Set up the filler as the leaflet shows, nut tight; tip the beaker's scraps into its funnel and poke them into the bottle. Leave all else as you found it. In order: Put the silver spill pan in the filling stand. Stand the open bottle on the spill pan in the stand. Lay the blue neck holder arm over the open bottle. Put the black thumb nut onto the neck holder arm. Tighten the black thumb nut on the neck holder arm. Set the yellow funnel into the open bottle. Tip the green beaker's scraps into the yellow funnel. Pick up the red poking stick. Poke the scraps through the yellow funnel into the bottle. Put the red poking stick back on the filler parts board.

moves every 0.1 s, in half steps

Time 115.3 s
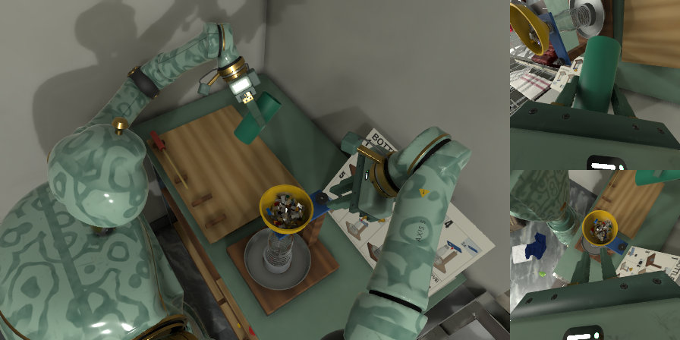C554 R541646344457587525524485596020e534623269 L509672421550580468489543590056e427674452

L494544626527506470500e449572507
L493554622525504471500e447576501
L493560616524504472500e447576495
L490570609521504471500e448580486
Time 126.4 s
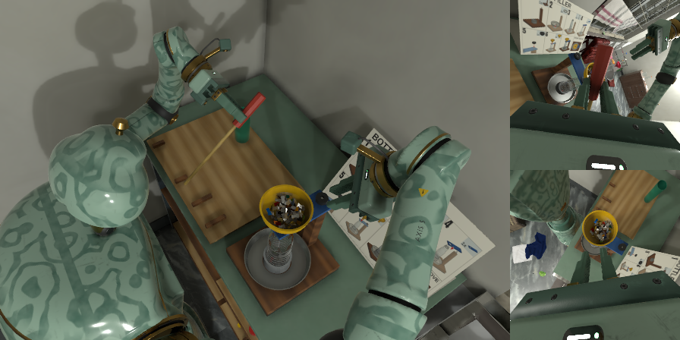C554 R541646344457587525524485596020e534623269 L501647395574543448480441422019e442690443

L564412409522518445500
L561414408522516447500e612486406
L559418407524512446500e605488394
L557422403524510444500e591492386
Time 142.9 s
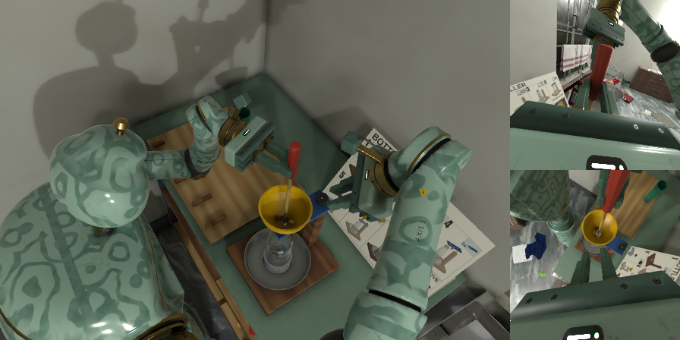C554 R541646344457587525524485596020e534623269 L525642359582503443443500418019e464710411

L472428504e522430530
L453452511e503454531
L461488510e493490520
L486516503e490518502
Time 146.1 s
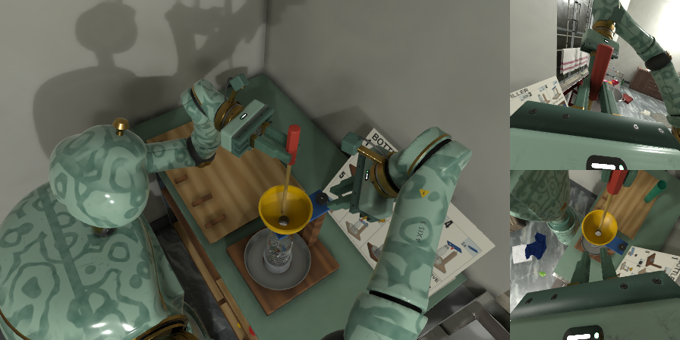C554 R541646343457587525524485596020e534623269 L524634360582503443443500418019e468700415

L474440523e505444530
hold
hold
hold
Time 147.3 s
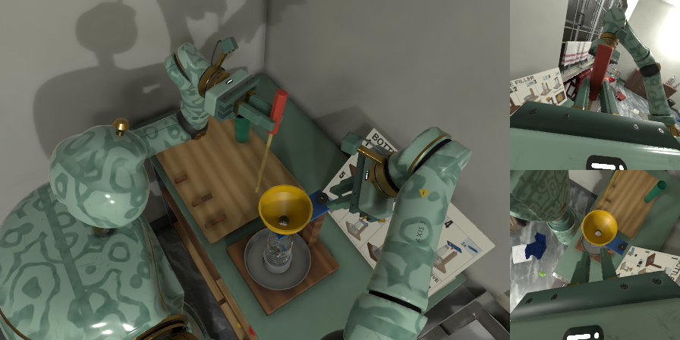C554 R541646343457587525524485596020e534623269 L516625372582511443445486418019e462687429

L445566587480494544500e414520571
L444574588481492546500e402520569
L443578586480490548500e392518565
L444580583480488548500e388516555
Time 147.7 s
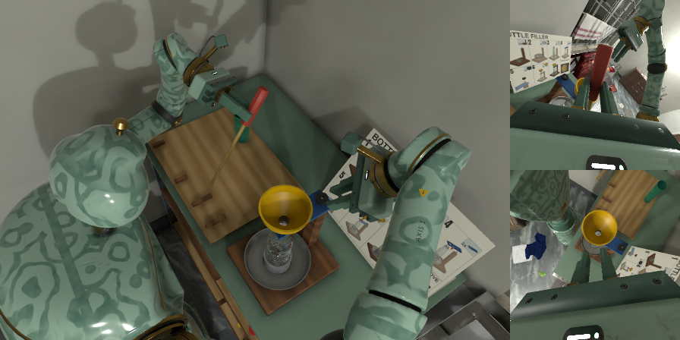C554 R541646344457587525524485596020e534623269 L504640391579528445459457419019e442692443

L441580582480486548500e382514545
L439582581480482548500e379510535
L438584579481480550500
L438586579481478550500
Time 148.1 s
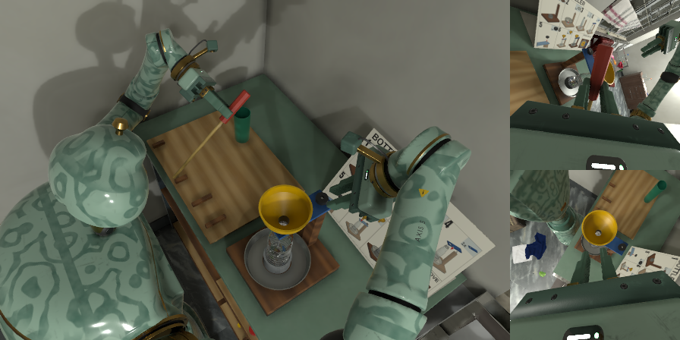C554 R541646344457587525524485596020e534623269 L489660410572548450492434425019e417695450

L437586577482474549500
L434586574482472549500
L432586569484470549500
L429586568484466549500e394472485
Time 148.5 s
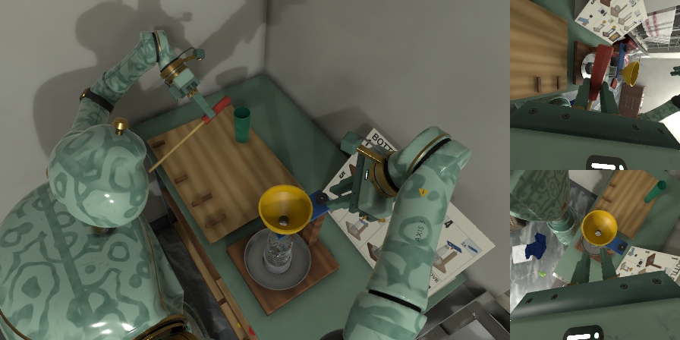C554 R541646344457587525524485596020e534623269 L476677425562565457531429437019e391692451

L431588565486464548500
L430588563488464547500
L428586559490462547500e431484477
L430584557491460544500e457510478
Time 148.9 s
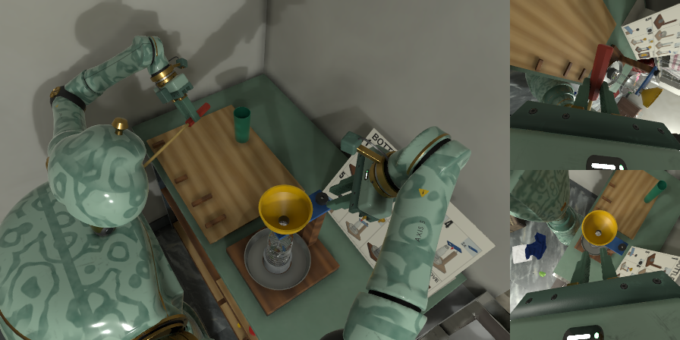C554 R541646343457587525524485596020e534623269 L461695438550580465568440458019e373687446

L431584554495456543500
L429584550497456542500
L428584547497454542500
L430582546498452539500
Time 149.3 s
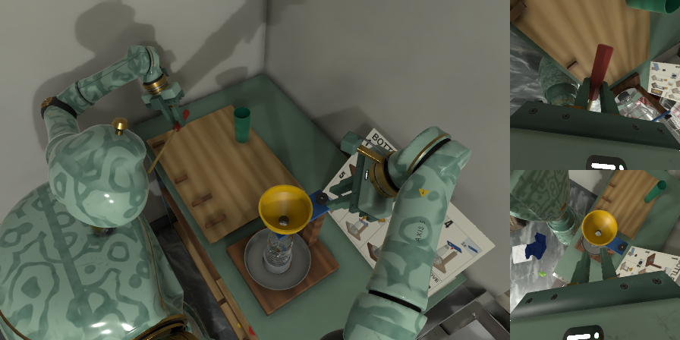C554 R541646343457587525524485596020e534623269 L449710447537590475589459483019e367693441

L433580545502452538500
L433580543503450537500
L433580538506450534500
L437582537508450531500
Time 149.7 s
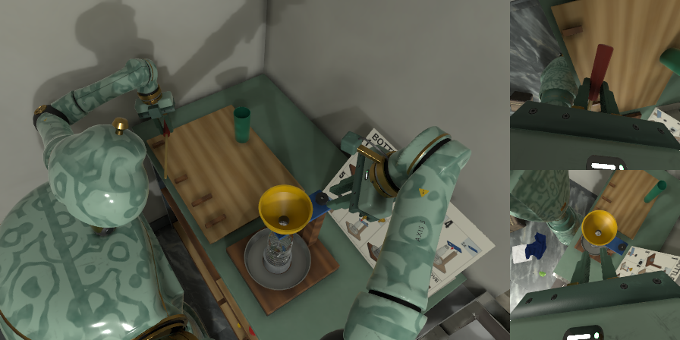C554 R541646344457587525524485596020e534623269 L434729457518598488597485521019e361696436

L442582533510450531500e485524478
L449580528511452528500
L460574519510460522500
L472566511510470515500
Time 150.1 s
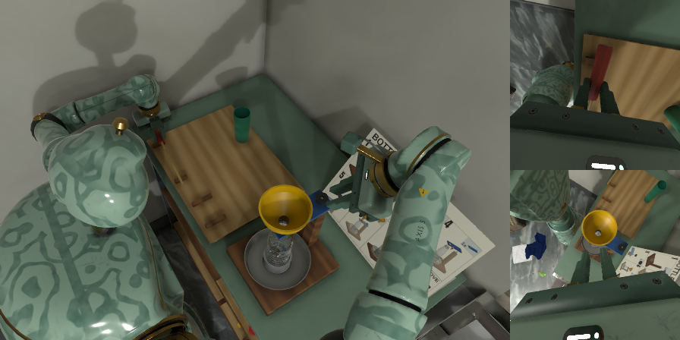C554 R541646344457587525524485596020e534623269 L424745463503600498587499550019e359701432

L485548506507484508500
L494530502503494503500
L498514501
L499506498
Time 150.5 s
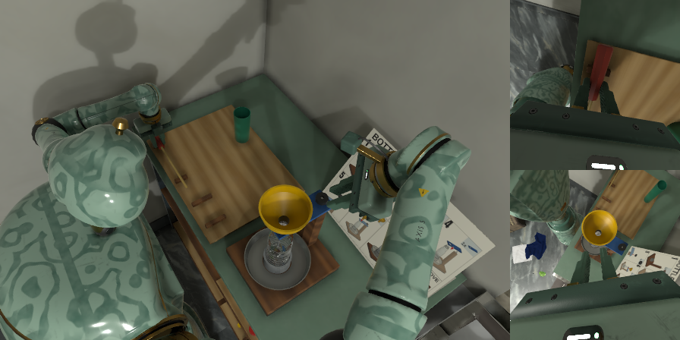C554 R541646344457587525524485596020e534623269 L423751464500600500584500554019e359704430

L499502498
hold
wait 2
L500500500
L500506500
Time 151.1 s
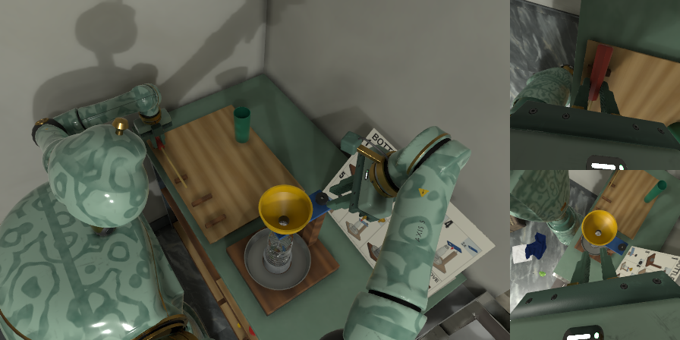C554 R541646344457587525524485596020e534623269 L423751463500600500584500554019e359704430

L499510498
L499510498
L500508500
L500506500e503510497
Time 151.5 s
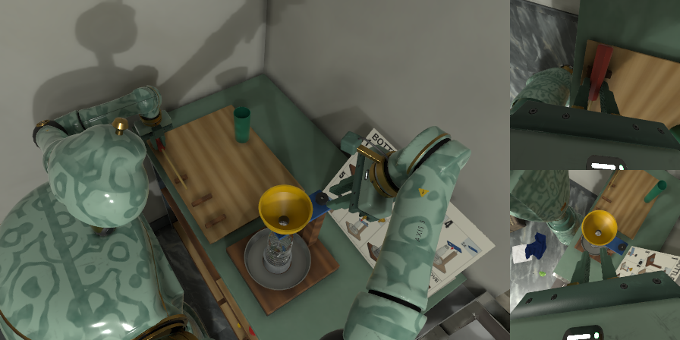C554 R541646344457587525524485596020e534623269 L423753463500600500584500554019e359706429

L500504500e503510497
L500500500e498496501
Le499494503
hold
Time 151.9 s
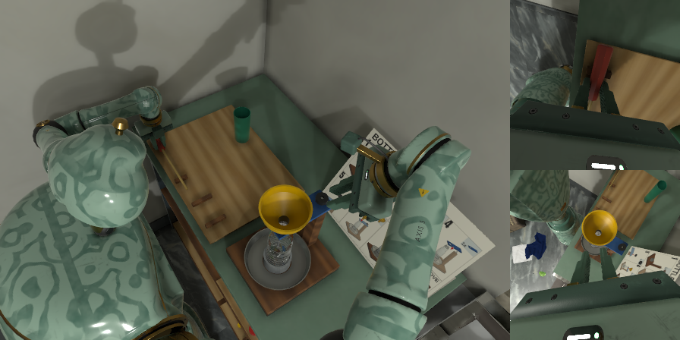C554 R541646343457587525524485596020e534623269 L423754463500600500584500554019e359705429

hold
hold
hold
L497500499500500500521
hold
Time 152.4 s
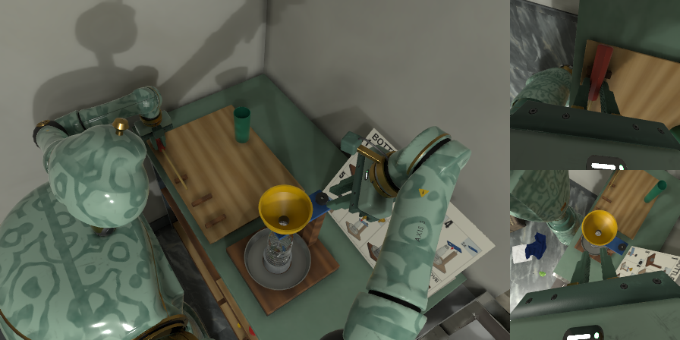C554 R541646343457587525524485596020e534623269 L423754463500600500584500554020e359706429

hold
L500498500
L500494500
L500482500
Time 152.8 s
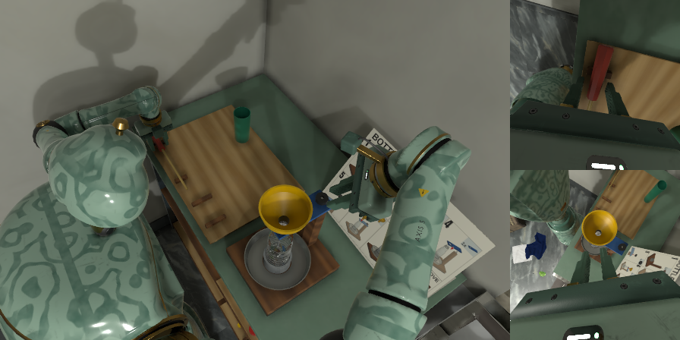C554 R541646344457587525524485596020e534623269 L423753463500600500584500554040e359705429

L499466498
L497442497
L495422498
L490410497
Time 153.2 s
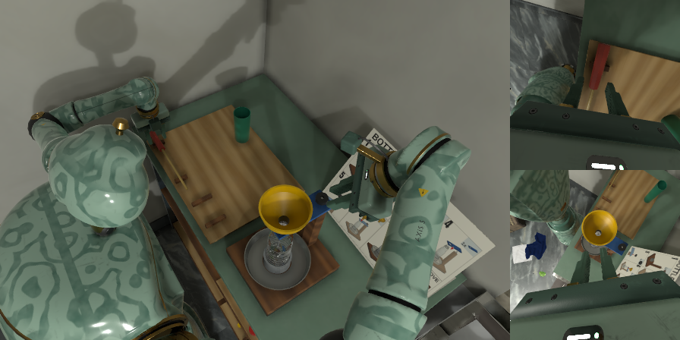C554 R541646344457587525524485596020e534623269 L423742463501600500584499554040e357698432

L490410495498498501500
L492430495
L495456498
L497476499
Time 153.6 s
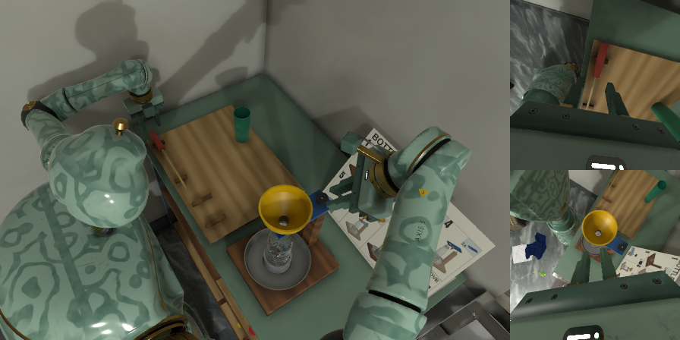C554 R541646343457587525524485596020e534623269 L421727462501600500584500554040e356691434

L500488500
hold
hold
L497500499
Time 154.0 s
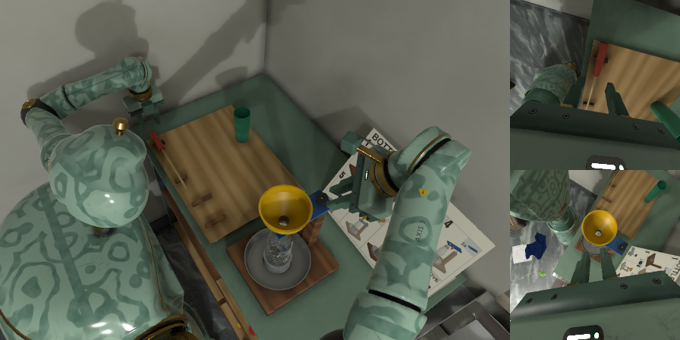C554 R541646344457587525524485596020e534623269 L421726462500600500584500555040e356690434

hold
hold
hold
hold
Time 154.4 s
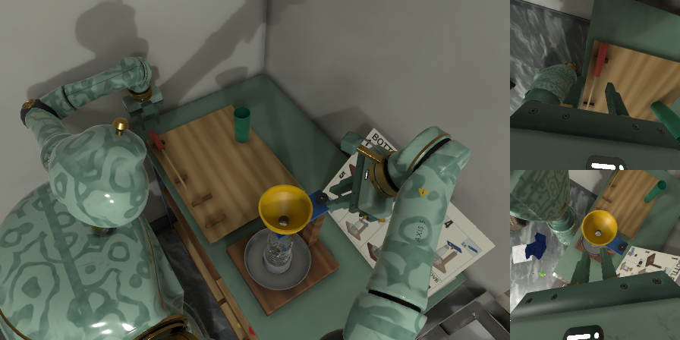C554 R541646344457587525524485596020e534623269 L421726462500600500584500555040e356690434

hold
hold
hold
hold
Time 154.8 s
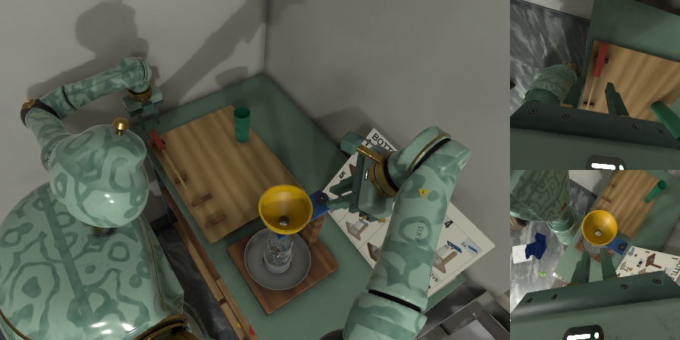C554 R541646344457587525524485596020e534623269 L421726462500600500584500555040e356690434

done
